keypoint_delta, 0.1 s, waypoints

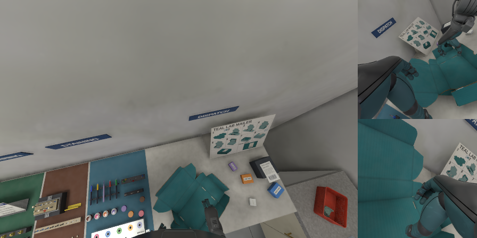R 151 845 -189, -3 99 10, -8 -10 99, 57, tips 15 10 124, 24 82 125, 6 81 125, -10 40 66. L -101 716 -267, 10 99 14, -56 17 -81, 88, tips 15 5 125, 23 -98 125, 6 -99 126, -10 -40 67. Base. Head 0 66. Camera 946, 0 91 41, 100 0 0

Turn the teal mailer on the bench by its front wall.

R525496481499500547481496489t500514500i500484500m500486500r500500500 L499500499499502499505498505t500500500i500499500m501500500r500500500 B500500500 E501500
